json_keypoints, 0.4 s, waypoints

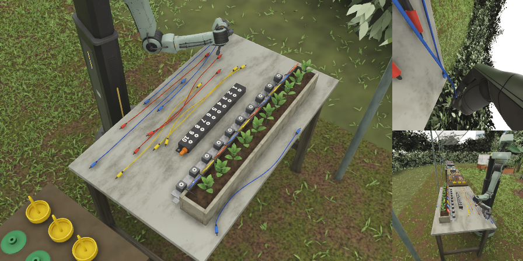R 578 -118 878, 86 10 -50, -11 99 2, 0, tips 20 44 148, 21 71 150, 8 53 80, -14 51 71. Base. Camera -613 -1542 2270, 36 52 -77, 83 -56 0
{"arm": {"points": [475.0, -130.7, 938.5, 578.9, -128.2, 877.7, 576.8, -108.3, 878.2], "thumb": [19.7, 43.8, 148.1], "index": [21.2, 71.1, 150.4], "middle": [8.5, 53.0, 79.7], "ring": [-13.7, 50.7, 70.9]}, "base": [0.0, 0.0, 0.000]}

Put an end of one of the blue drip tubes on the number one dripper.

{"arm": {"points": [491.8, -98.3, 976.6, 581.5, -148.2, 913.5, 589.9, -129.0, 913.8], "thumb": [20.9, 54.4, 144.9], "index": [23.4, 61.2, 147.2], "middle": [8.5, 53.6, 76.7], "ring": [-13.7, 51.2, 68.4]}, "base": [0.0, 0.0, 0.001]}
